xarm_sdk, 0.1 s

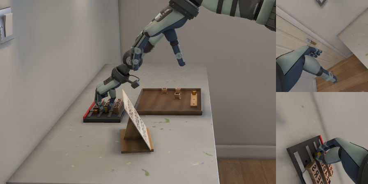R 635 -409 40, 4 -23 -97, 100 8 2, 8, tips 13 29 104, 20 49 105, 6 48 105, -8 37 47. L 521 213 329, 0 0 -100, -100 0 0, 81, tips 13 10 103, 18 -89 104, 3 -89 105, -11 -90 102. Base. Camera 642 1163 540, -8 -96 -28, -100 9 -4
right.set_servo_cartesian([635.0, -408.8, 40.0, 178.8, 13.2, 94.0])
right.set_gripper_position(80)
right.move_thumb(12.6, 28.6, 104.4)
right.move_index(20.3, 49.2, 105.4)
right.move_middle(5.7, 48.4, 105.4)
right.move_ring(-8.3, 36.6, 47.0)
left.set_servo_cartesian([520.5, 213.0, 328.6, 179.9, 0.0, -90.0])
left.set_gripper_position(850)
left.move_thumb(12.6, 10.3, 103.3)
left.move_index(17.7, -89.0, 104.3)
left.move_middle(3.4, -89.5, 105.3)
left.move_ring(-10.6, -90.1, 102.1)
base.move(0.0, 0.0, 0.0)

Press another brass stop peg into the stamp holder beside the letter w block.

right.set_servo_cartesian([633.9, -409.4, 36.1, 178.9, 13.2, 94.0])
right.set_gripper_position(0)
right.move_thumb(13.3, 39.0, 101.3)
right.move_index(19.4, 44.8, 104.0)
right.move_middle(5.3, 42.6, 102.7)
left.set_servo_cartesian([520.6, 212.9, 328.5, 179.9, 0.0, -90.0])
base.move(0.0, 0.1, 0.0)
